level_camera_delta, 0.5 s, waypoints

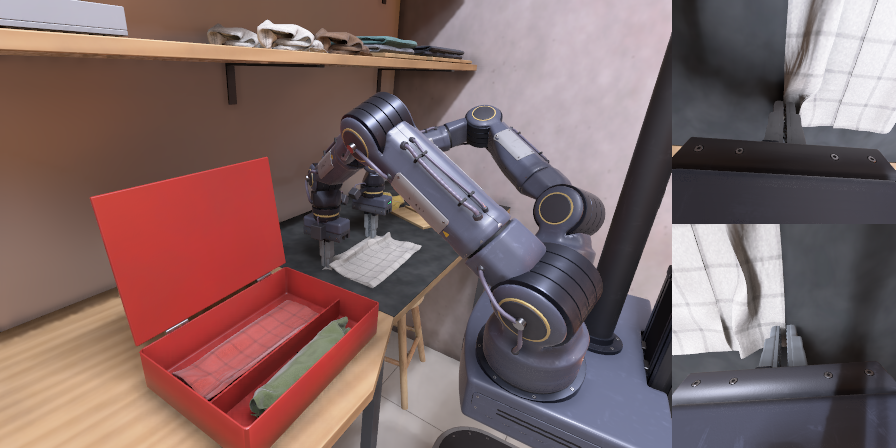R 117 456 1055, 3 100 -2, -82 3 57, 7. L -12 457 866, 3 100 -2, 83 -4 -56, 1. Base. Camera 471, 1 38 93, 100 -2 0

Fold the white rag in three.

R492493507499500498493 L491492507499501499499 B500500500
